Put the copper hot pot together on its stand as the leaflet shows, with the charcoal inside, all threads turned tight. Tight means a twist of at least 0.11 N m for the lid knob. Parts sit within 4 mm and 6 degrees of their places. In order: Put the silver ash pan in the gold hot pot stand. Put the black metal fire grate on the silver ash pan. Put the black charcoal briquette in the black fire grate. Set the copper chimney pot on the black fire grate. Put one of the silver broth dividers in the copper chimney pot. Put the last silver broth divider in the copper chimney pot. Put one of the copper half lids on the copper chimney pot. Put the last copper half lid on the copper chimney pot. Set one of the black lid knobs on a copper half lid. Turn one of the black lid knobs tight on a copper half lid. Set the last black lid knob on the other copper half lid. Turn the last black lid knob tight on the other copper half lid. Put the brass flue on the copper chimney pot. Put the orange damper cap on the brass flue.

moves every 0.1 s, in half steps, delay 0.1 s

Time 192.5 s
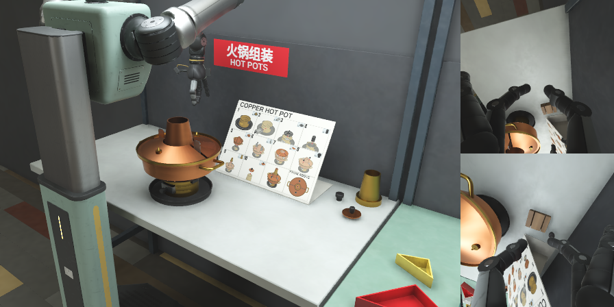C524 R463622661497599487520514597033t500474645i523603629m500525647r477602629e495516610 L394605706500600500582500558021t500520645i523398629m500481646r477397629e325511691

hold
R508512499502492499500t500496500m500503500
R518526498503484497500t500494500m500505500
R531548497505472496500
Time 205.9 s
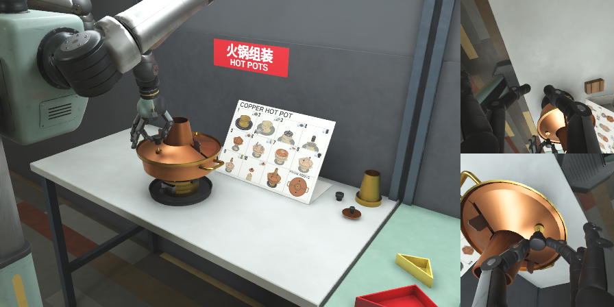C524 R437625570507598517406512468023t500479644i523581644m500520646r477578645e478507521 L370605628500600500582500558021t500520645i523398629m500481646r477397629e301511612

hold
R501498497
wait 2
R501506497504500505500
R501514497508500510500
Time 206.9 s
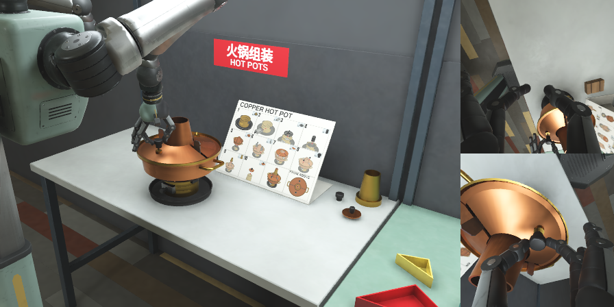C524 R438628570502598521405509469023t500479644i523581644m500520646r477578645e483511519 L370605628500600500582500558021t500520645i523398629m500481646r477397629e302511612

hold
hold
hold
hold
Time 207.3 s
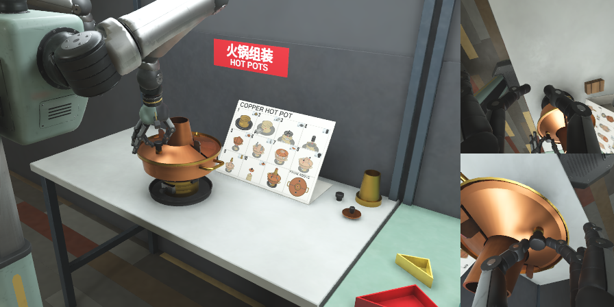C524 R438630570502598521405508469023t500479644i523581644m500520646r477578645e483512520 L370605628500600500582500558021t500520645i523398629m500481646r477397629e301511612

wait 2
Rt500506498m500490497
Rt500501500m500499500
Rt500499500m500501500
hold
Rt500499500m500501500
hold
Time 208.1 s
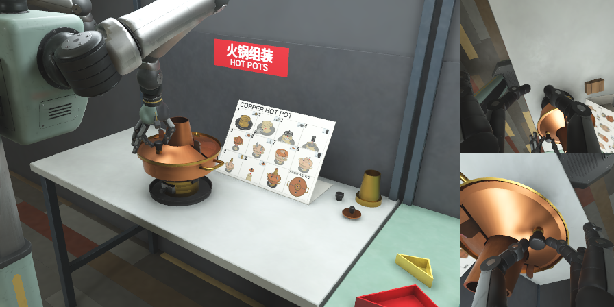C524 R438630570502598521405509469028t500477644i523581644m500523647r477578645e483512520 L370605628500600500582500558021t500520645i523398629m500481646r477397629e301511612

Rt500497500m500503500
Rt500496500
Rt500497500i500501499r500502499
Ri500511493m500502500r500512494
R500500500494500500500t500499500i500516490r500517491
R499498503484500502500
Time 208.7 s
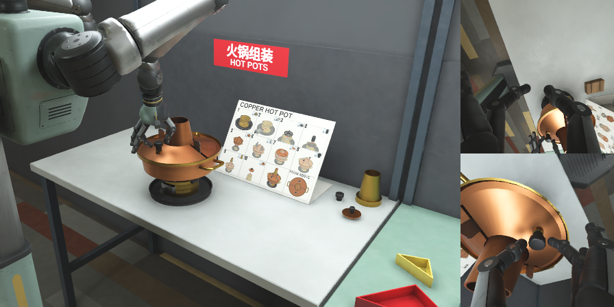C524 R438630570502598520405508469034t500474645i523587641m500525647r477584642e483512520 L370605628500600500582500558021t500520645i523398629m500481646r477397629e301511612

R497496503475500502500i500511492r500513491
R497498503473498501500i500506495
R499498503479498501500i500505496r500507494
Ri500503497e485498512
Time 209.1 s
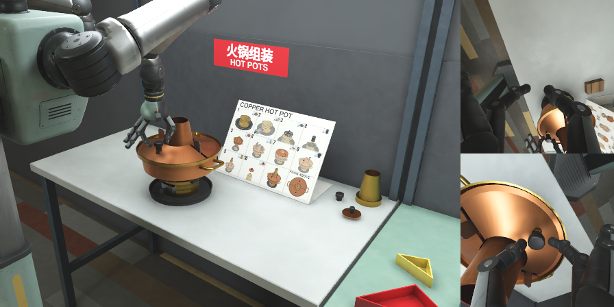C524 R437630571500600502406501467035t500473645i523600632m500526647r477599632e479512524 L370605628500600500582500558021t500520645i523398629m500481646r477397629e301511612

hold
hold
Rt500503501m500496500
Rt500504501m500494500
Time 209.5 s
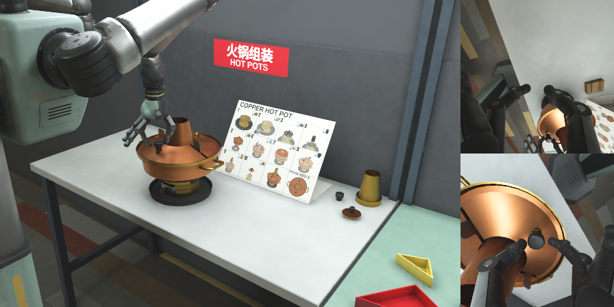C524 R437629571500600501406500467035t500473645i523602629m500526647r477602630e477512525 L370605628500600500582500558021t500520645i523398629m500481646r477397629e301511612

Rt500504500
Rt500503499m500495499
Rt500507498i500496503m500490497r500497502
Rt500502500i500501500m500499500r500500499
Rt500502500m500501500r500501499
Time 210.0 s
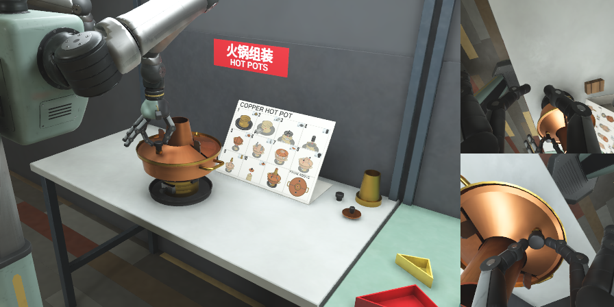C524 R437630571500600501406500467025t500477645i523601630m500519646r477601630e477512525 L370605628500600500582500558021t500520645i523398629m500481646r477397629e301511612

hold
hold
R499498496498528501500t500503500
R497498497498558501500
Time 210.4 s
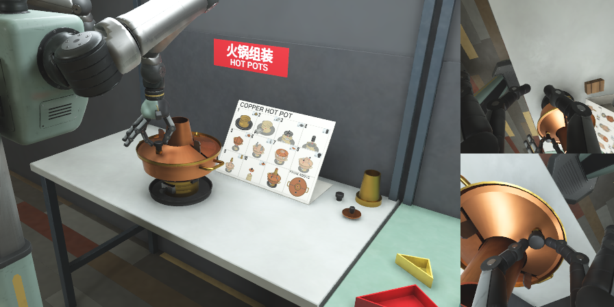C524 R437629571500600500405500470026t500477645i523603629m500521647r477603629e477512525 L370605628500600500582500558021t500520645i523398629m500481646r477397629e301511612

R497500497498582501500
R499500496500600500500t500504499e515522499
R499500496500610500500t500505499
R497500497501612502500
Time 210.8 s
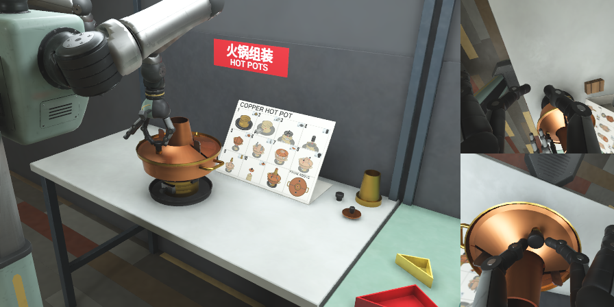C524 R438629571500600500407500536026t500477646i523603629m500520646r477602629e479516525 L370605628500600500582500558021t500520645i523398629m500481646r477397629e301511612

R497498499501608502500t500505498e514526497
R499498498498602501500t500503498m500501500
R499498496498572501500t500499498m500505500
R497498497500534500500t500497499m500505500
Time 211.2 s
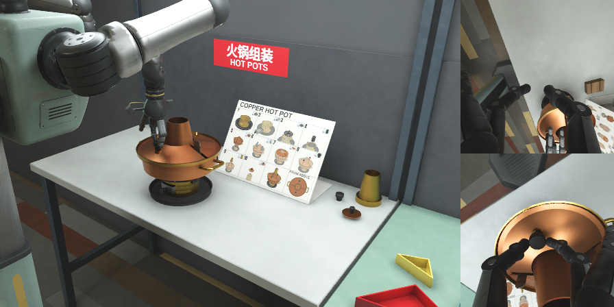C524 R437630571500600499458501591026t500478645i523603629m500522647r477602629e482521525 L370605628500600500582500558021t500520645i523398629m500481646r477397629e301511612

R499500498502488499500t500496499
R499500496502450499500t500497500m500501500e492488503
R501498496500420500500t500497501
R501498496500398500500m500499500e488474502
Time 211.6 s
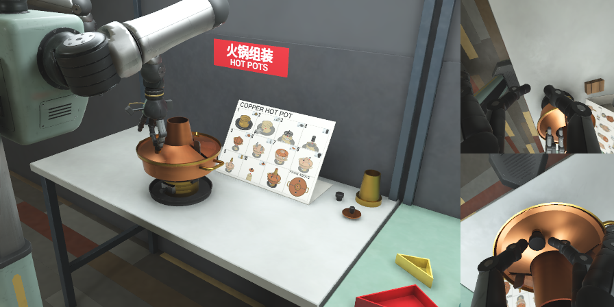C524 R437630571500600500442500581034t500475644i523603629m500526647r477602629e482522525 L370605628500600500582500558021t500520645i523398629m500481646r477397629e301511612

R499498496500392500500
R501498496502390499500
R501500496501390502500e484476504
R501498496500400500500t500501500m500498500
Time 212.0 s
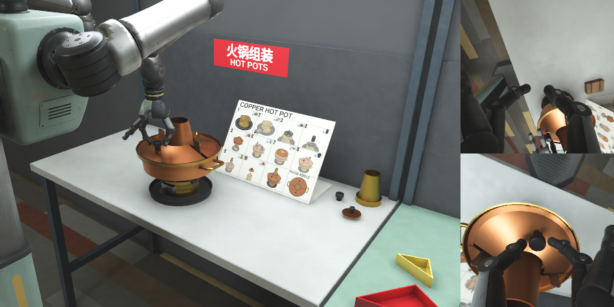C524 R437630571500600500401500513035t500473645i523603629m500525647r477602629e479516525 L370605628500600500582500558021t500520645i523398629m500481646r477397629e301511612

R501498496502430499500t500505500m500495500
R501498496500470500500
R501498497500512500500t500501500m500498500
R501500497500550500500t500506498i500497503m500491497r500498502e504510501
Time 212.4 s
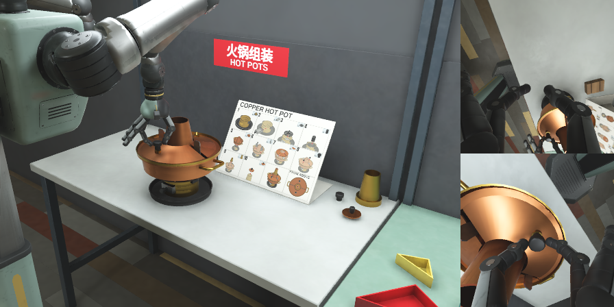C524 R437629571500600499404500472027t500476645i523603629m500521647r477602629e477512526 L370605628500600500582500558021t500520645i523398629m500481646r477397629e301510612

R500500500500580500500t500510497i500494505m500484495r500494505
R500498500500602500500t500511497i500494505m500484494r500494505
R502498499500610500500i500494505r500494505e516528498
R501498497500612500500t500509498i500494505m500487496r500494505
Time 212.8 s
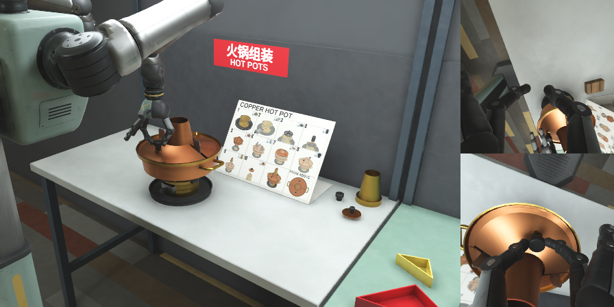C524 R437630571500600499407500536023t500478644i523597633m500519646r477597633e479516525 L370605628500600500582500558021t500520645i523398629m500481646r477397629e301511612

R501498497500608500500t500507498i500494505m500489497r500493505e512524498
R501498497500600500500t500505499i500496503m500492498r500496503
R501498497500572500500t500502499i500501499m500497499r500501499
R501498496500532500500t500499500i500504497m500500499r500505496
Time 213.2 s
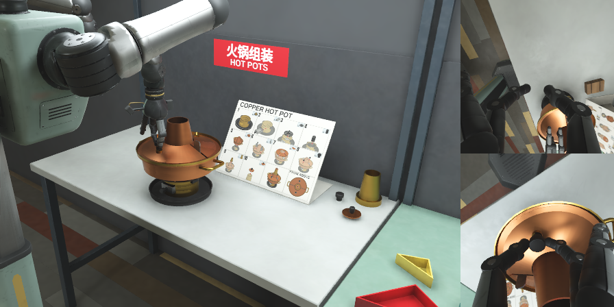C524 R437630571500600500458500591024t500478645i523592638m500520646r477591638e482522525 L370605628500600500582500558021t500520645i523398629m500481646r477397629e301511612

R501498496500488500500i500504497r500504497
R499500496500450500500t500499500i500504497m500500499
R499500496500420500500t500499500e489478504
R499498496502400499500t500497500m500503500
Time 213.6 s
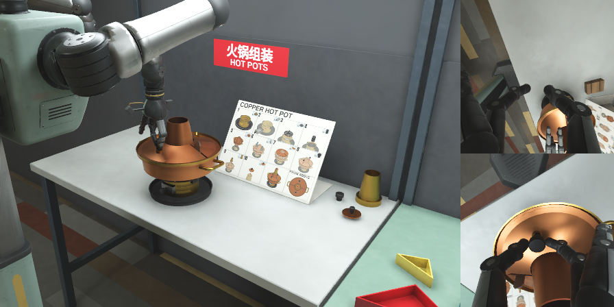C524 R437630571500600499442501582026t500477645i523595636m500521646r477596635e483522525 L370605628500600500582500558021t500520645i523398629m500481646r477397629e301511612

R499498496502390499500t500497500i500501499
R501498496500390500500t500497499m500502500e484474504
R501498497500392500500
R501498497501398502500t500499500i500507494m500500501r500507494e484476504
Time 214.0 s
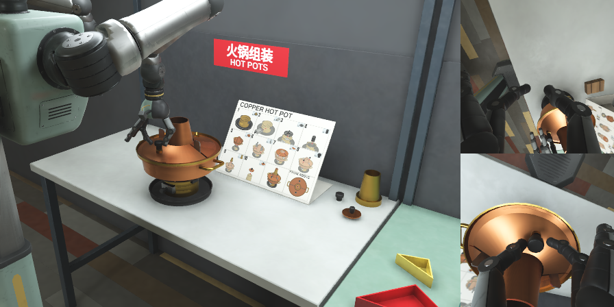C524 R437629571500600500401500512032t500474644i523596635m500523646r477596635e479516525 L370605628500600500582500558021t500520645i523398629m500481646r477397629e301511612

R501500496501430502500t500499501m500497501
R501498496500466500500t500503500i500504496m500496499r500505496
R501498496500488500500t500509498i500497502m500488496r500497503
Rt500515496i500494505m500482493r500494505
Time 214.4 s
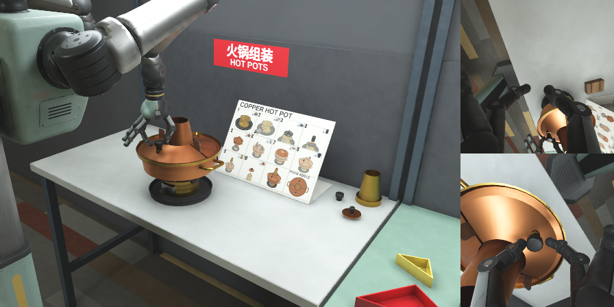C524 R437630571500600499405499468029t500473645i523601630m500520646r477602630e477512526 L370605628500600500582500558021t500520645i523398629m500481646r477397629e302510612

Rt500514495i500494505m500483493r500493506
Rt500515495i500494505m500482493r500494505
R499498496502504499500i500493505r500494505
R499498496502524499500t500514496i500493504r500494504
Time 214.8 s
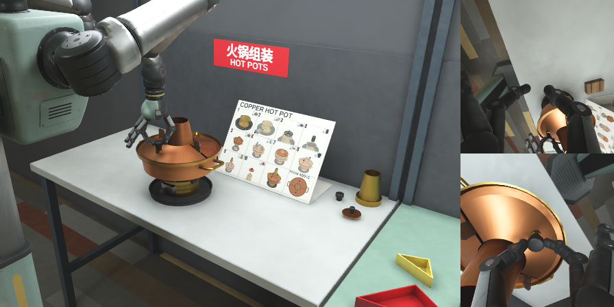C524 R437630571500600500405499468022t500476644i523594636m500516644r477595636e477512526 L370605628500600500582500558021t500520645i523398629m500481646r477397629e301510612

R499498498502552499500i500493504
R501498497500580500500i500493504r500497502e507520502
R501498497500600500500t500513496i500493504m500483494r500495503
R501498497500610500500t500512496i500493504m500485494
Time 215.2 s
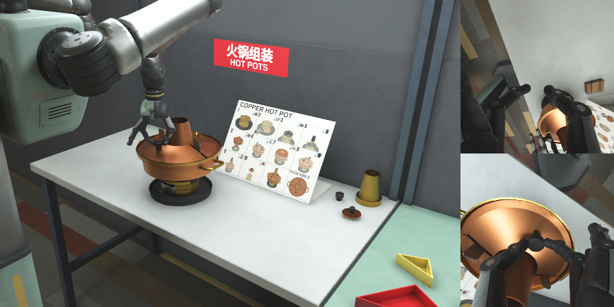C524 R437630571500600500401500515022t500477644i523585641m500517645r477589640e479515525 L370605628500600500582500558021t500520645i523398629m500481646r477397629e301510612

R501500497500610500500t500511496i500494503m500486495e513526500
R501500497500610500500t500510497m500487496r500497501
R501498497500602500500t500507498m500490497r500498501
R501498497501570502500t500502499i500501500m500496499r500501500e504516501
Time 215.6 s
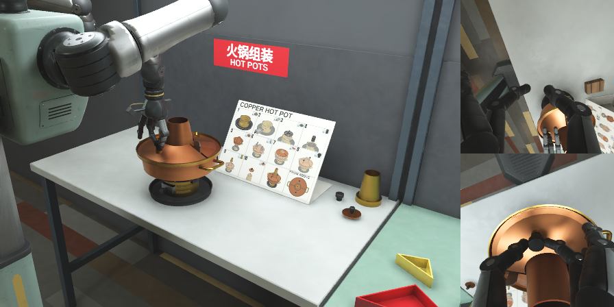C524 R437630571501600500444500583023t500477644i523579645m500517645r477584643e482521525 L370605628500600500582500558021t500520645i523398629m500481646r477397629e301511612

R501500497500532500500t500499500i500502499m500500499r500502499
R501500496500488500500i500502499m500501500
R501498496500450500500t500499500
R501498496500420500500t500499500
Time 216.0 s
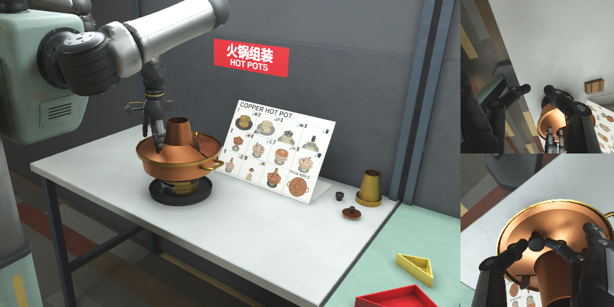C524 R437630571500600500455500589026t500476645i523581644m500519645r477585642e483522525 L370605628500600500582500558021t500520645i523398629m500481646r477397629e301510612

R499500496502398499500t500498500m500501500e483478506
R499498496502392499500
R499498496499392498500e483476506
R500498494499390498500i500505497m500502500r500504498
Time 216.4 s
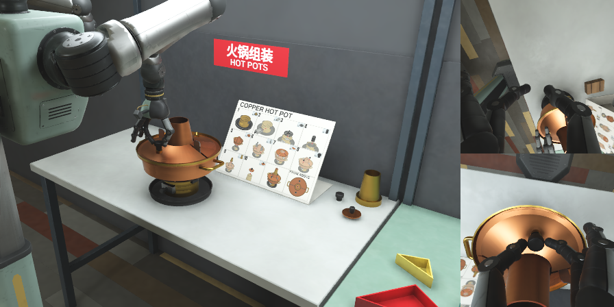C524 R437630571500600500406500533029t500474645i523581644m500520645r477585642e480518525 L370605628500600500582500558021t500520645i523398629m500481646r477397629e301511612

R501498496500398500500t500501500i500522485m500501501r500517487e482474504
R501500496500428500500t500504500m500499501
R501498497500468500500t500501500
R499498498500512500500t500503499i500504497m500496499r500504497
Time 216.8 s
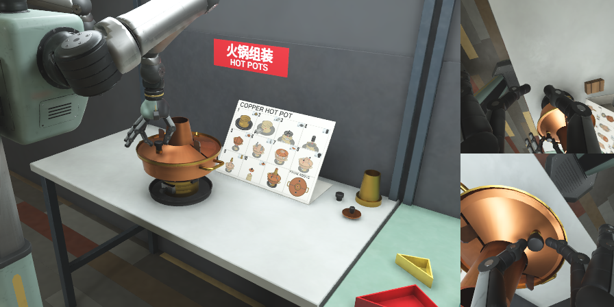C524 R437630571501600500404500471029t500475645i523600631m500521646r477599632e477512526 L370605628500600500582500558021t500520645i523398629m500481646r477397629e302510612

R499498498502548499500t500508498i500496503m500489496r500498502
R499500498503580501500t500513496i500494505m500482493r500494505e512520498
R501500497501602502500t500514496i500494505m500482493r500494505
R501498497501612502500t500514495i500494505m500482493r500494505
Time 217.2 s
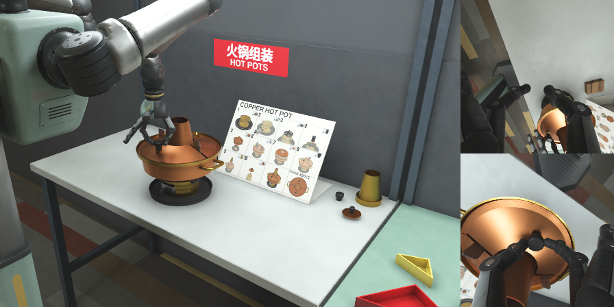C524 R437630571500600501401500515023t500477644i523598633m500517645r477598633e479514526 L370605628500600500582500558021t500520645i523398629m500481646r477397629e301511612

R501498497500608500500t500513496i500494505m500483494r500494505e513526500
R501498497500608500500t500512496i500493505m500484494r500493505
R501498497501602502500t500508498i500496502m500488496r500496503
R501498497501572502500t500503499i500501499m500496499r500501499e506518500
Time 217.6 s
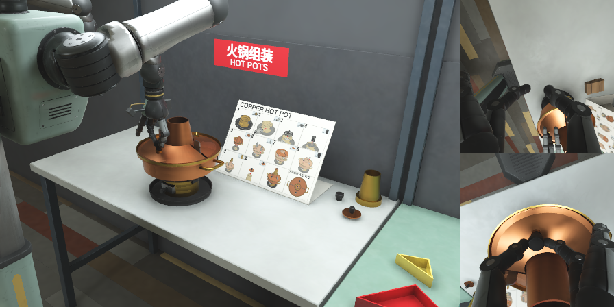C524 R437630571501600500444500583023t500477644i523590639m500518645r477591639e482521525 L370605628500600500582500558021t500520645i523398629m500481646r477397629e301511612

R501498497500534500500t500499500i500505496m500500499r500505497
R499500496500488500500i500504497m500500499
R499500496500450500500t500499500m500500499
R499498496500420500500t500499500m500501500r500501499e489480504
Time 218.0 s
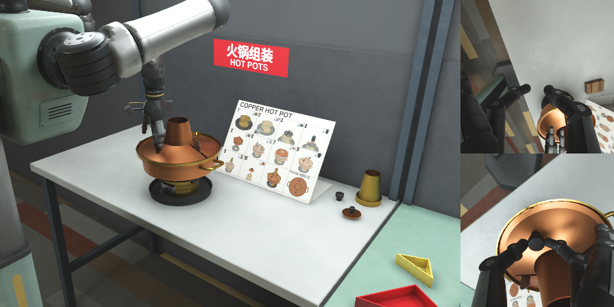C524 R437630571500600500455500589026t500476644i523593636m500519645r477594636e483522525 L370605628500600500582500558021t500520645i523398629m500481646r477397629e301511612

R501498496499398498500t500498500i500500501r500502498
R501498496499392498500i500501500m500501501r500503498
R499500496500388500500m500501500r500502498e484474504
R501498496500390500500t500500499i500502499m500502500
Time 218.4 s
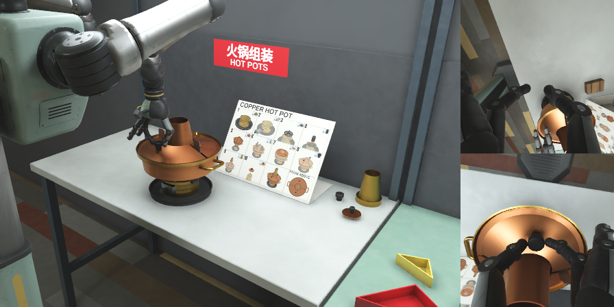C524 R437630571501600500406501533029t500474644i523595636m500521646r477593637e480518526 L370605628500600500582500558021t500520645i523398629m500481646r477397629e301510612

R501498496502396499500t500501500i500508493m500500501r500510492
R501498496500428500500t500504500m500499501e488484502
R501498496500468500500t500503501
R499498498500514500500t500503500
